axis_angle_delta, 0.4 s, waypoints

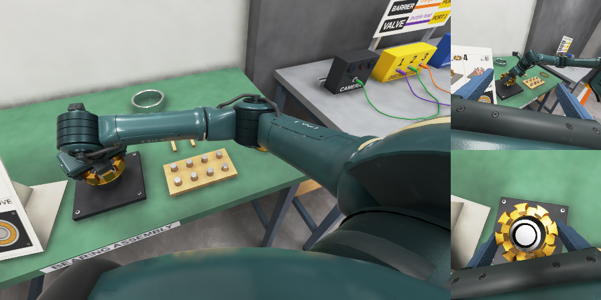R 542 50 82, 51 11 -85, 20 -98 0, 97. L 289 317 309, 56 -83 -7, -83 -56 3, 110. Base. Head -31 48. Camera 97 -41 497, 57 -35 -74, -52 -85 0

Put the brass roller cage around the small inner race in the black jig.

right position: -0.1 0.1 -0.2; rotation: -0.99 0.07 -0.10 0.1; gripper: 8.7
left position: 0.0 0.0 0.0
base: 0.0 0.0 0.0
head: 0.1 -0.1
